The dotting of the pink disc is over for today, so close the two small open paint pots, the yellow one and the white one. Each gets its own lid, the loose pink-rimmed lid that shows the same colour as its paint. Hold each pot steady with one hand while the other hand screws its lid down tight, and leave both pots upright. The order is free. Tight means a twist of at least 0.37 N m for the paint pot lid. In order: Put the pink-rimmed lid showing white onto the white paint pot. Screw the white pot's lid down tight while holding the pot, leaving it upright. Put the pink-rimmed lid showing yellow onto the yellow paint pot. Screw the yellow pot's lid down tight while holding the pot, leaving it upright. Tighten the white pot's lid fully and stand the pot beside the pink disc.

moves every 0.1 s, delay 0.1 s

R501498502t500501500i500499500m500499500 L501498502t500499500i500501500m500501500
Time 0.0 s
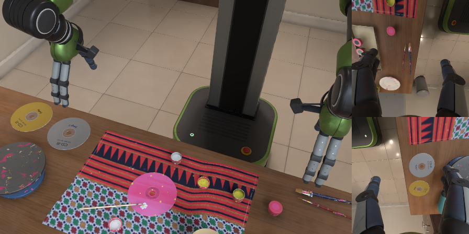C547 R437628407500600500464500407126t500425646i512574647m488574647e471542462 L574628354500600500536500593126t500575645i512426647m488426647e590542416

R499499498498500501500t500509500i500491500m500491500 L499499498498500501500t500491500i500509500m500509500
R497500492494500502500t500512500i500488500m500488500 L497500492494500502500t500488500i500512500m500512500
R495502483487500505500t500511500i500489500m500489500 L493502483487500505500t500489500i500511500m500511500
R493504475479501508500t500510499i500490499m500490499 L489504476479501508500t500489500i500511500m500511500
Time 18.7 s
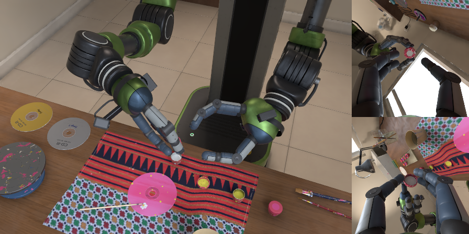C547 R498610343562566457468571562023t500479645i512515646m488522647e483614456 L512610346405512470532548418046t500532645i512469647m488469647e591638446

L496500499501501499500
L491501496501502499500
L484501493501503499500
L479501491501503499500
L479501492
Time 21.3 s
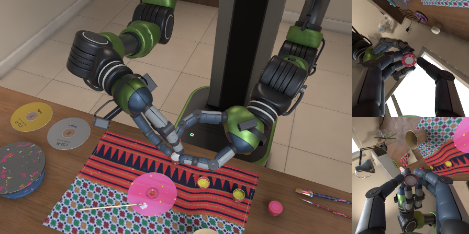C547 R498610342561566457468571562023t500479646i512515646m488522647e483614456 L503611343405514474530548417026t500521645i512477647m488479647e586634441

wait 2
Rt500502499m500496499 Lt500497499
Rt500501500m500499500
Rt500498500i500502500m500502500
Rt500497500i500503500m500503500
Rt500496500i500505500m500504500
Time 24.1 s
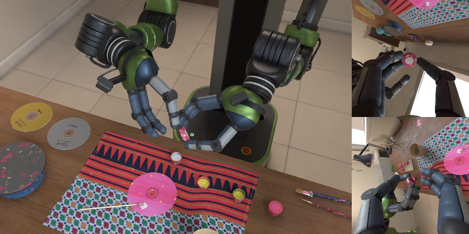C547 R494607354542560432439574528042t500470646i512529647m488529647e486629470 L505615355417551478534516407026t500521645i512478646m488479647e581634442

R499502530470496525500 L491525527496510463500
R498502530470497525500 L490527526498510463500
R498502531470497525500 L490530526501511463500
R498503531470497525500 L490532525503511462500
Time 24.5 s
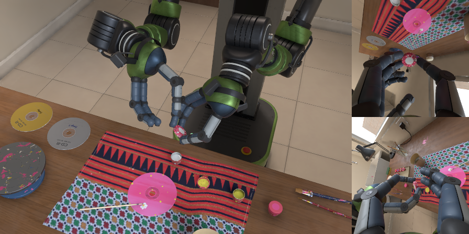C547 R493608363531546417420560504042t500470646i512529647m488529647e489637482 L502623363441579482527499404026t500521645i512478646m488479647e573631443

R498503532470498525500 L491533523505511463500
R498503533470498525500 L491533521507510463500
R498503534470498525500 L492533519508509466500
R498504534470498525500 L494529515507507473500
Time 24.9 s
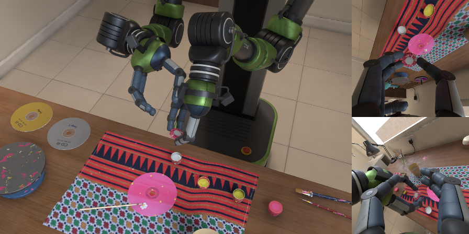C547 R492609372523525406407535487041t500471646i512529647m488529647e493643494 L500634370474596492514495401026t500521645i512478646m488479647e564626443

R500503530474498521500 L496521510505505482500
Rt500491501 Lt500495499m500505499
R504500510491499507500t500489502 Lt500495498i500504499m500506498
Rt500486502 Lt500494498
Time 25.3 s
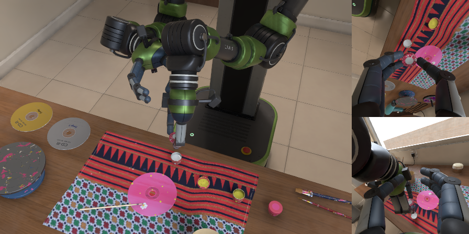C547 R490610380520506402403511480032t500479644i512529647m488529647e495646502 L499641373491600497508498400026t500521645i512478646m488479647e561624444

Rt500484502
Rt500482502
Rt500481502
R505498504497499502500t500480502 L499501499503498496500
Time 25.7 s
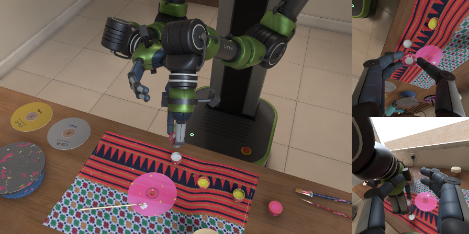C547 R490610380520504402402509480034t500478644i512529647m488529647e495646502 L499641373490599496507496400025t500521645i512478646m488479646e562625444

R504498508494499504500t500479502
R504499515488499508500t500478502
R503500524482499514500t500478502 Li500505499
R503501532475498518500t500477501
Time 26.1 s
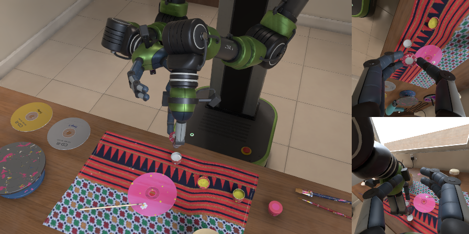C547 R489610382519499402402503481037t500474645i512529647m488529647e496646505 L499641373490599494507495400025t500521645i512478646m488479646e562626445

R502502538471498521500
R500505538470498522500t500481500 L497500498507498494500
R497505535468500523500t500497500 L498500500506498493500
R497504535468501523500t500512500 L498505501505499492500t500497499i500503499m500504499
